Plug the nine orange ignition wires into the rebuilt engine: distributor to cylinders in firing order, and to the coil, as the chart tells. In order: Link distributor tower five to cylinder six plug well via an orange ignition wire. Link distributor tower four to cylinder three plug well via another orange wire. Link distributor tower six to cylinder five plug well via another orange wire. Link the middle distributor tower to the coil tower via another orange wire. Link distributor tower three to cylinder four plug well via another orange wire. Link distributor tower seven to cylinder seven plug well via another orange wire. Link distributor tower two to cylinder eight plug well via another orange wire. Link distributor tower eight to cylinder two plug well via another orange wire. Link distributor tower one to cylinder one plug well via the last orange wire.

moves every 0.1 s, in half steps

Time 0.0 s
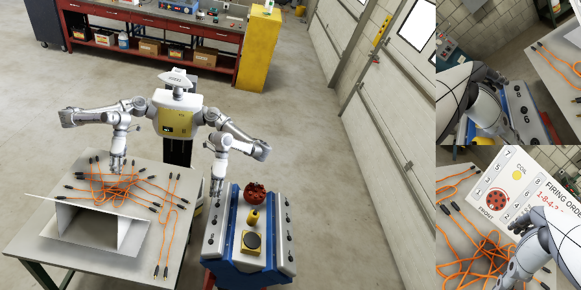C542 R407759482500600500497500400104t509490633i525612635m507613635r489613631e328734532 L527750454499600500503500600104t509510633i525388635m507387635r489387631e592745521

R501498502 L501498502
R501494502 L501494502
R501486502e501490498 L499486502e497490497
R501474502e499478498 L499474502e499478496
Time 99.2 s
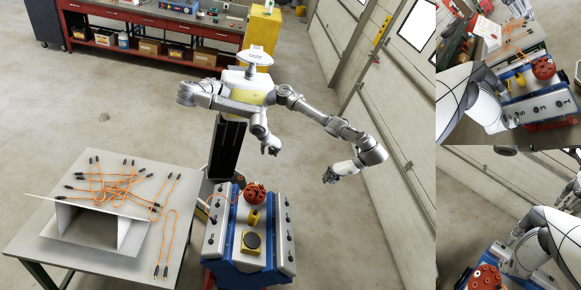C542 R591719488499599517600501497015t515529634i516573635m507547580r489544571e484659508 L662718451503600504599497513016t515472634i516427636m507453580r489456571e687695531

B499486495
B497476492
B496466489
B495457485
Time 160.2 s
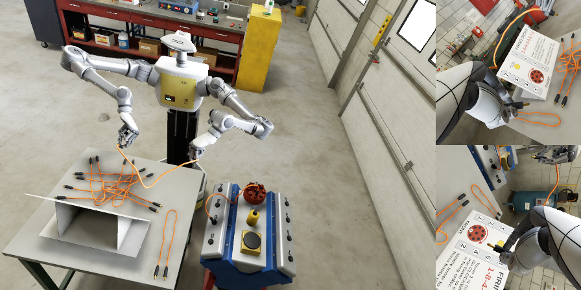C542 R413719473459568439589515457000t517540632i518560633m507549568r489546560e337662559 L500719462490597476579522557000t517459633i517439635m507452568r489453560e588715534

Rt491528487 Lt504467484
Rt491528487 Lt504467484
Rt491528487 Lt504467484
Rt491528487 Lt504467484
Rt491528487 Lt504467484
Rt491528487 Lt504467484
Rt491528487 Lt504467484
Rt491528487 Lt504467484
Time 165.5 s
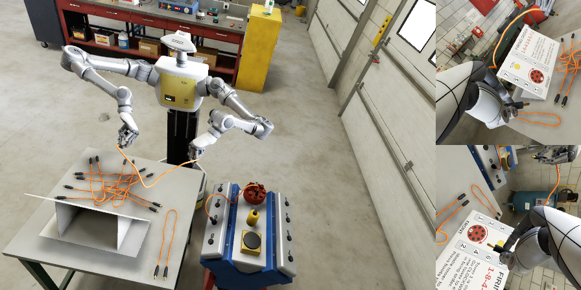C542 R413719473459568439589515457000t517540632i518560633m507549568r489546560e337662559 L500719462490597476579522557000t517459633i517439635m507452568r489453560e588715534

Rt491528487 Lt504467484
Rt491528487 Lt504467484
Rt491528487 Lt504467484
Rt491528487 Lt504467484
Rt491528487 Lt504467484
Rt491528487 Lt504467484
Rt491528487 Lt504467484
Rt491528487 Lt504467484
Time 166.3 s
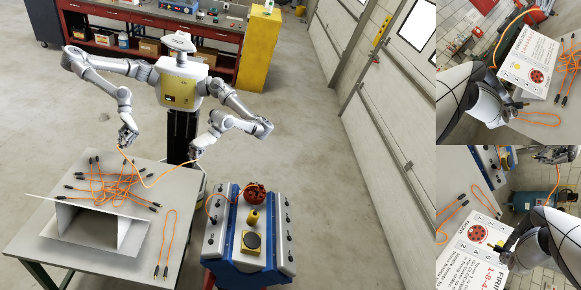C542 R413719473459568439589515457000t517540632i518560633m507549568r489546560e337662559 L500719462490597476579522557000t517459633i517439635m507452568r489453560e588715534

Rt491528487 Lt504467484
Rt491528487 Lt504467484
Rt491528487 Lt504467484
Rt491528487 Lt504467484
Rt491528487 Lt504467484
Rt491528487 Lt504467484
Rt491528487 Lt504467484
Rt491528487 Lt504467484
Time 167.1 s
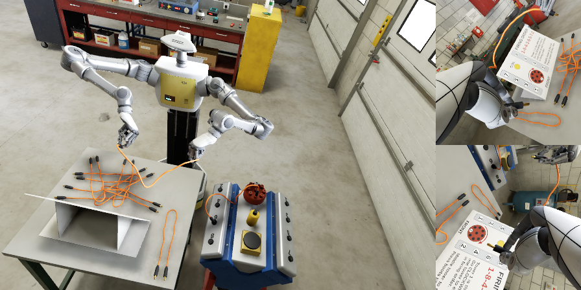C542 R413719473459568439589515457000t517540632i518560633m507549568r489546560e337662559 L500719462490597476579522557000t517459633i517439635m507452568r489453560e588715534

Rt491528487 Lt504467484
Rt491528487 Lt504467484
Rt491528487 Lt504467484
Rt491528487 Lt504467484
Rt491528487 Lt504467484
Rt491528487 Lt504467484
Rt491528487 Lt504467484
Rt491528487 Lt504467484
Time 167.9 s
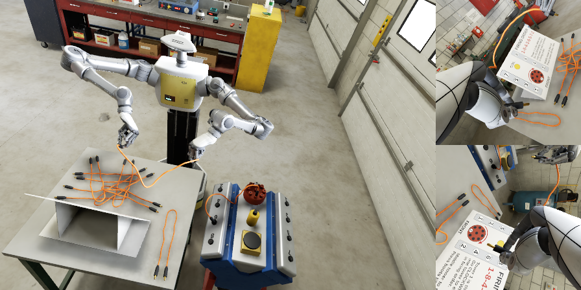C542 R413719473459568439589515457000t517540632i518560633m507549568r489546560e337662559 L500719462490597476579522557000t517459633i517439635m507452568r489453560e588715534

Rt491528487 Lt504467484
Rt491528487 Lt504467484
Rt491528487 Lt504467484 B499502500
Rt491528487 Lt504467484 B497508500
R501498502t491528487 Lt504467484 B494517500
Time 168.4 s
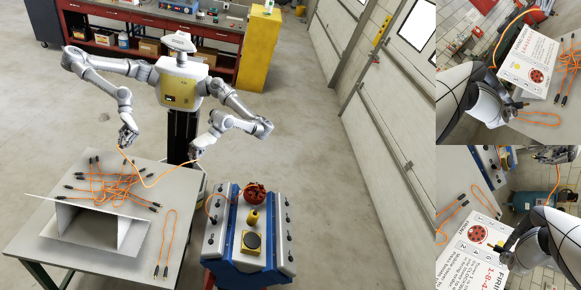C542 R414719474460568439589515457000t517540632i518560633m507549568r489546560e339662560 L500719462490597477579522557000t517459633i517439635m507452568r489453560e590715535

Rt491528487 Lt504467484 B491526500
Rt491528487 Lt504467484 B488534500
Rt491528487 Lt504467484 B485542500
Rt491528487 Lt504467484 B482550500
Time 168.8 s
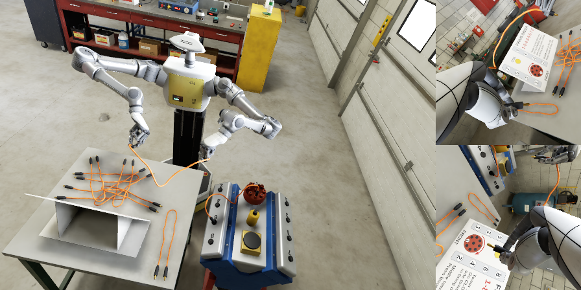C542 R428719476460568439589515458000t517540632i518560633m507549568r489546560e353662562 L514719465490597476579522557000t517460633i517439635m507452568r489453560e604715538

Rt491528487 Lt504467484 B479556500
Rt491528487 Lt504467484 B478560500
Rt491528487 Lt504467484 B477564500
Rt491528487 Lt504467484 B476567500
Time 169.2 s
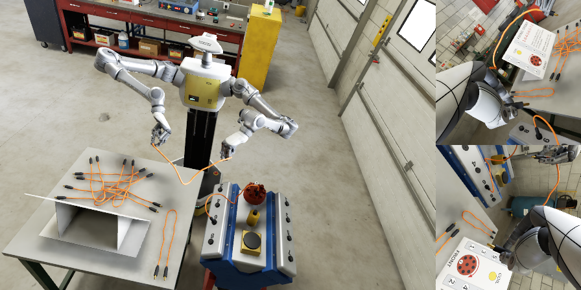C542 R454719482460568439589515457000t517540632i518560633m507549568r489546560e378662568 L540719471490597476579522557000t517460633i517439635m507452568r489453560e629715543

Rt491528487 Lt504467484 B475568500
Rt491528487 Lt504467484 B475568500
Rt491528487 Lt504467484 B476566500
Rt491528487 Lt504467484 B477564500
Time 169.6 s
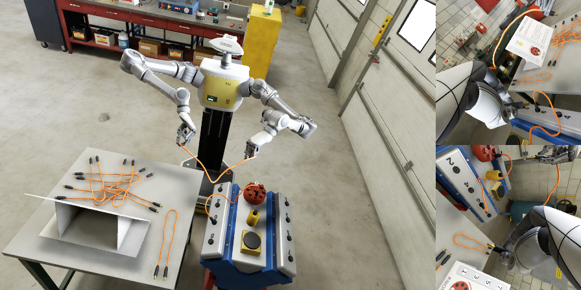C542 R483719489459568439589515457000t517540632i518560633m507549568r489546560e407662575 L570719477490597476579522557000t517460633i517439635m507452568r489453560e658715550

Rt491528487 Lt504467484 B478560500
Rt491528487 Lt504467484 B480556500
Rt491528487 Lt504467484 B482549500
Rt491528487 Lt504467484 B485542500
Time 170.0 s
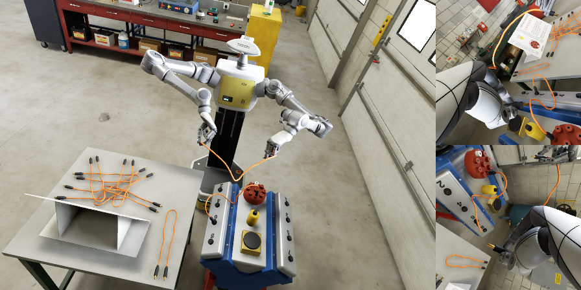C542 R508719494459568439589515457000t517540632i518560633m507549568r489546560e432662580 L595719482489597476579523557000t517460633i517439635m507452568r489453560e682715555

Rt491528487 Lt504467484 B488534500
Rt491528487 Lt504467484 B491526500
Rt491528487 L494498502t504467484 B494516500
Rt491528487 Lt504467484 B497507500
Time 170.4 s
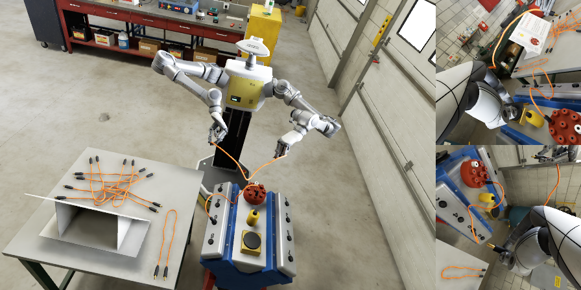C542 R520719497459568439589515457000t517540632i518560633m507549568r489546560e443662583 L606719485489597476579523557000t517460633i517439635m507452568r489453560e694715557

Rt491528487 Lt504467484
Rt491528487 Lt504467484
Rt491528487 Lt504467484
Rt491528487 Lt504467484
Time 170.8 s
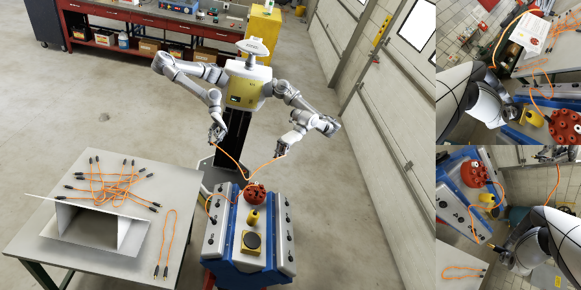C542 R519719497459568439589515457000t517540632i518560633m507549568r489546560e444662583 L605719485490597476579522557000t517460633i517439635m507452568r489453560e694715558

Rt491528487 Lt504467484
Rt491528487 Lt504467484
Rt491528487 Lt504467484
Rt491528487 Lt504467484
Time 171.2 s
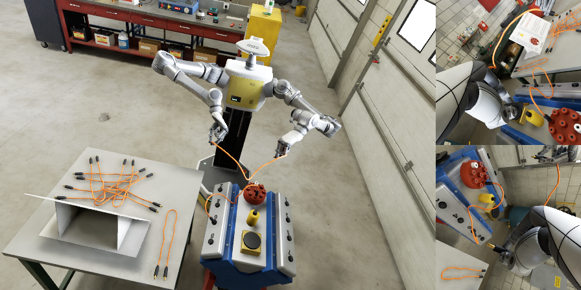C542 R520719497459568439589515457000t517540632i518560633m507549568r489546560e444662583 L606719485490597476579522557000t517460633i517439635m507452568r489453560e695715558

Rt491528487 Lt504467484
Rt491528487 Lt504467484
Rt491528487 Lt504467484
Rt491528487 Lt504467484
Rt491528487 Lt504467484
Rt491528487 Lt504467484
Rt491528487 Lt504467484
Rt491528487 Lt504467484
Rt491528487 Lt504467484
Rt491528487 Lt504467484
Rt491528487 Lt504467484
Rt491528487 Lt504467484
Rt491528487 Lt504467484
Rt491528487 Lt504467484
Rt491528487 Lt504467484
Rt491528487 Lt504467484
Rt491528487 Lt504467484
Rt491528487 Lt504467484
Rt491528487 Lt504467484
Rt491528487 Lt504467484
Rt491528487 Lt504467484
Rt491528487 Lt504467484
Rt491528487 Lt504467484
Rt491528487 Lt504467484
Rt491528487 Lt504467484
Rt491528487 Lt504467484
Rt491528487 Lt504467484
Rt491528487 Lt504467484
Rt491528487 Lt504467484
Rt491528487 Lt504467484
Rt491528487 Lt504467484
Rt491528487 Lt504467484
Rt491528487 Lt504467484
Rt491528487 Lt504467484
Rt491528487 Lt504467484
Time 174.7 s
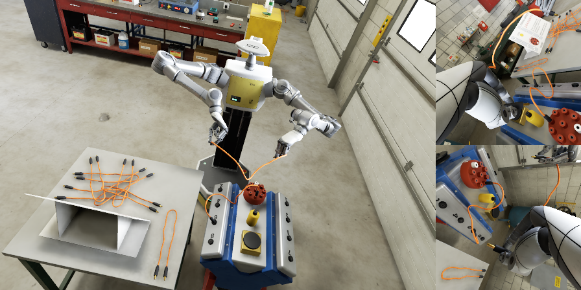C542 R520719497459568439589515457000t517540632i518560633m507549568r489546560e444662583 L606719485490597476579522557000t517460633i517439635m507452568r489453560e694715558

Rt491528487 Lt504467484
Rt491528487 Lt504467484
Rt491528487 Lt504467484
Rt491528487 Lt504467484
Rt491528487 Lt504467484
Rt491528487 Lt504467484
Rt491528487 Lt504467484
Rt491528487 Lt504467484
Rt491528487 Lt504467484
Rt491528487 Lt504467484
R504500501498500501500t491528487 L502502501t504467484
R516506498496500501500t491528487 L507510496496500501500t504467484
R535514493492500500500t491528487 L517522487494500502500t504467484
R559522487488500501500t491528487 L530538480490500503500t504467484
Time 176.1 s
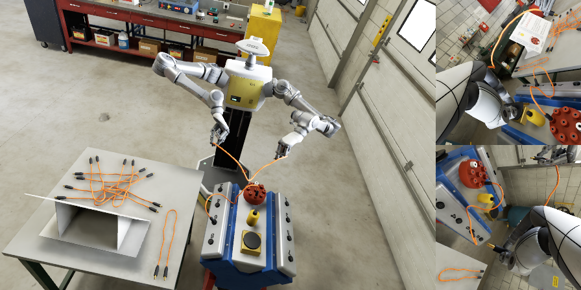C542 R523720496459566437589514457000t517540632i518560633m507549568r489546560e446664579 L608721484489596475579524557000t517460633i517439635m507452568r489453560e696717559

R575530480484500502500t491528487i505472484 L538550472486500504500t504467484
R584534480482500503500t491528487 L543556468486502504500t504467484
R586534480480500503500t492528487e566552427 L545558468486502504500t504467484
R584534480480500503500t492528487e571550432 L543558468485500504500t504467484
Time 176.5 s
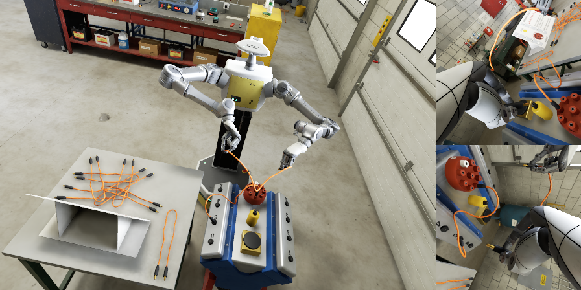C542 R540727491458558430589511455000t517540632i519560633m507549568r489546560e457673565 L616732477487593466579530553000t517459633i517439635m507452568r489453560e699724566

R584534480480500501500t492528488i504473485e575552437 L541558469485500504500t504467484
R582534481480500501500t492528488e576556443 L541558469485500504500t504467484
R581536479480500503500t492528487e581554448 L541558469484500502500t504467484
R581536479480500503500t491528487 L541558469484500502500t504467484
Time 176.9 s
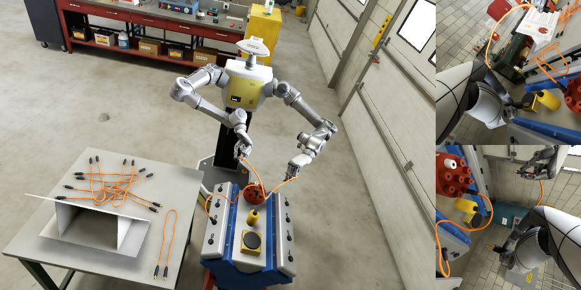C542 R557734486457547423588506454000t517540632i519560633m507549568r489546560e474683553 L625745469484589456578538549000t517459633i517439635m507452568r489453560e702732572

R581534479480500503500t491528487 L541558467485502504500t504467484
R581534479480500503500t492528487 L541556467485502504500t504467484
R581536479482498501500t492528487e588552473 L541558469485500504500t504467484e497516505
R581536479482498501500t492528487e590550479 L541558469486500502500t504467484e491524506
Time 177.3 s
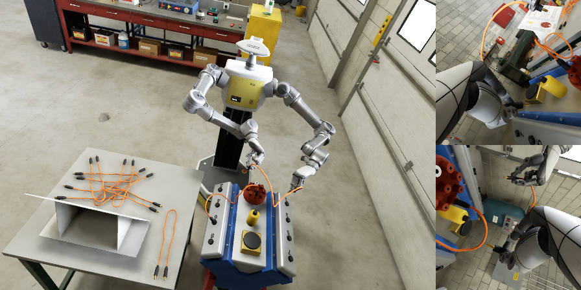C542 R575741481456536418588501453000t517540632i519560633m507549568r489546560e492694547 L634757461482583448578545544000t517459633i517439635m507452568r489453560e702736576

R577538480480500503500t492528487e591552485 L541558469484500502500t504467484e492518500
R575544480480500503500t492528487e591558491 L539556469485500504500t504467484e485526498
R570552482480498503500t492528487e586562498 L539558469486500504500t504467484e478534495
R564558483482498503500t492528487e580562504 L538560470486500504500t504467484
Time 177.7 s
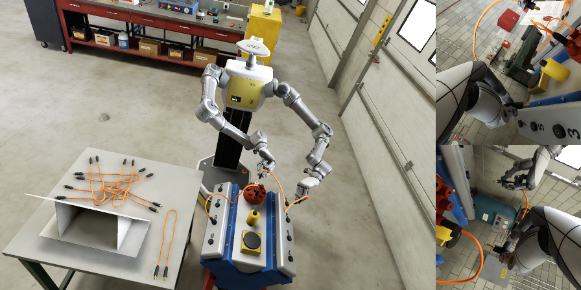C542 R591750477455524414588496453000t517540632i519560633m507549568r489546560e511705545 L644770454480577439577551539000t517459633i517439635m507452568r489453560e700742577

R552562486484498502500t492528487e573566510 L534562473486502502500t504467484
R535556491488500501500t492528487e557556512 L529560476486502502500t504467484
R519544495492500500500t492528487 L518554483488500501500t504467484
R506532498t492528487 L504546491492500502500t504467484
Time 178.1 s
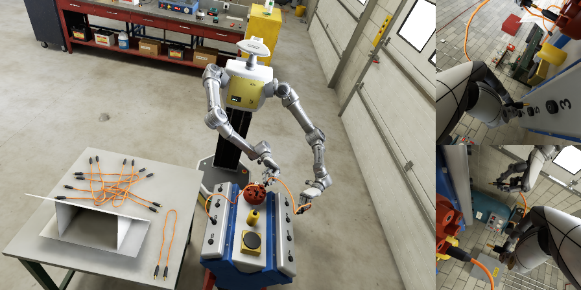C542 R600761474454517413588493453000t517540632i519560633m507549568r489546560e523717547 L650781448478571433576556534000t517459633i517439635m507452568r489453560e692752575

R498516501t492528487 L493530498t504467484
Rt492528487 L490518503t504467484
Rt492528487 L493508504t504467484
Rt492528487 L495502503t504467484
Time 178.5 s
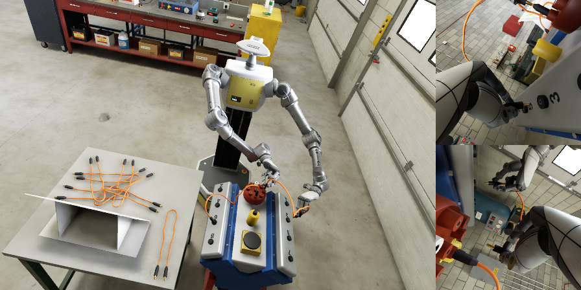C542 R600764474455516412588492453000t517540632i519560633m507549568r489546560e523719547 L649788447477569432576557532000t517460633i517439635m507452568r489453560e688756575

Rt492528487 Lt504467484
Rt492528487 Lt504466484
Rt492528487 Lt504466484
Rt492528487 Lt504466484
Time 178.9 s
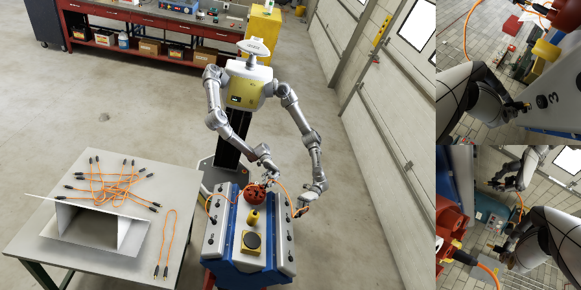C542 R600764474455516412588492453000t517540632i519560633m507549568r489546560e523719547 L649788447477569432576557532000t517461634i517438635m507452568r489453560e688756575

Rt492528487 Lt504465483
Rt492528487 L499494504t504465483
Rt492528487 Lt504464483i507535481
Rt492528487 Lt504464483
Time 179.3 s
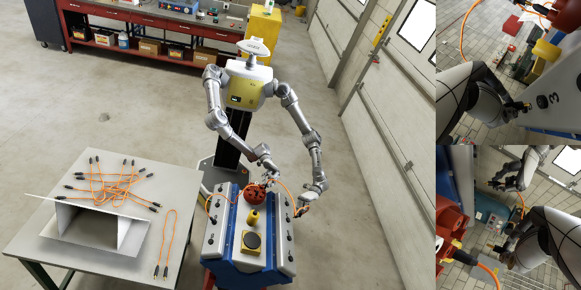C542 R600764474455516412588492453000t517540632i519560633m507549568r489546560e523719547 L649788447477569432576557532001t517462634i517437636m507452568r489453560e688756575

Rt492528487 L497496503t504464483
Rt492528487 Lt505464483
Rt492528487 Lt505464483
Rt492528487 Lt505464483
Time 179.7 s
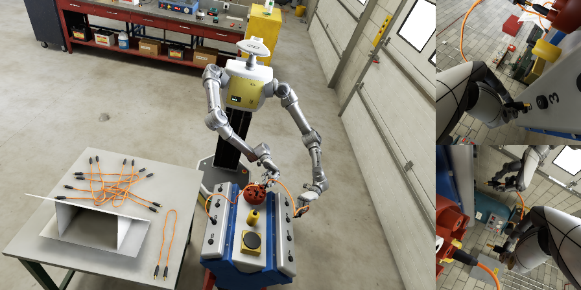C542 R600764474455516412588492453000t517540632i519560633m507549568r489546560e523719547 L649788447477569432576557532001t516462634i518437636m507452568r489453560e688756575

Rt493528487 Lt505464483
Rt493528487 Lt505464483
Rt493528487 Lt505464483
Rt493528487 Lt505464482
Rt493528487 Lt505464482
R499504502t493528487 L494500502t505464483
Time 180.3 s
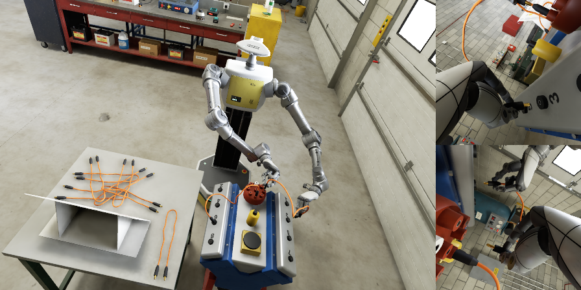C542 R600764474455516412588492453000t517540632i519560633m507549568r489546560e523719547 L649788447477569432576557532001t516462634i518437636m507452568r489453560e688756575

R499510502t493528487 L490504501t505464483
R497520503t493528487 L485510500t505464482
R497524503498500499500t493528487 L484514500502502499500t505464482
R497528503t493528487 L484514500t505464482
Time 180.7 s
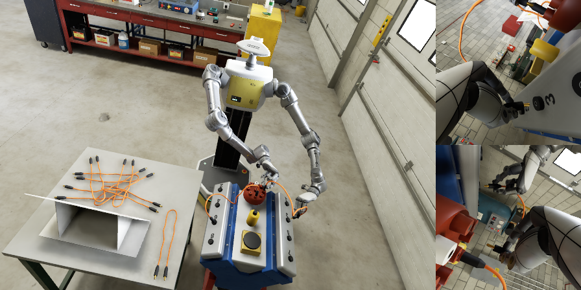C542 R600768474455516412588492453000t517540632i519560633m507549568r489546560e524722548 L647790447477570432576557532002t516462634i518437636m507452568r489453560e686757574

R499528502t493528487 L486512502t505464482
R499524502498498501500t493529487e512516505 L488510503t505464482
R499518502t493529486e512514505 L493506504t505464482
R497514503t493530486e509512504 L495504503t505464483
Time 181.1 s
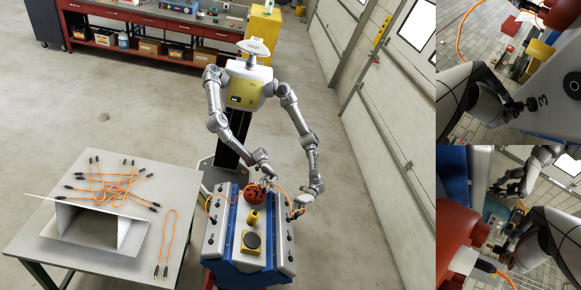C542 R600773474455514412588492454000t517538633i519561633m507549568r489546560e525725549 L645793447477570432576556532002t516462634i518438636m507452568r489453560e684758573

R497512503499500498500t493530486e509512504 L493502504t505464482
R499510502t494531486 Lt505463482
R499506502t494531486 Lt506463482
Rt494532485 Lt506463482
